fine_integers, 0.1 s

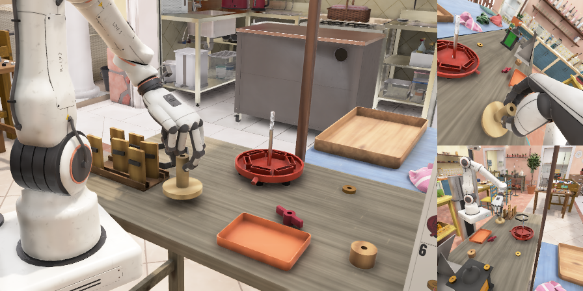R 415 116 116, 0 0 -100, 34 -94 0, 24, tips 21 43 177, 34 88 178, 9 89 178, -14 60 80, -31 59 73. Base. Camera -152 -791 589, 56 74 -37, 80 -59 2
41512,11622,11603,-30919,-5438,-66,2413,2127,4323,17657,3421,8802,17809,929,8931,17788,-1435,5996,7979,-3116,5934,7263,0,0,0

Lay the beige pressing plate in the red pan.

43100,11624,15735,-30933,-5417,-35,911,2231,5802,17262,3284,8054,17602,892,8151,17497,-1465,6036,7933,-3062,5926,7263,-14,-15,0
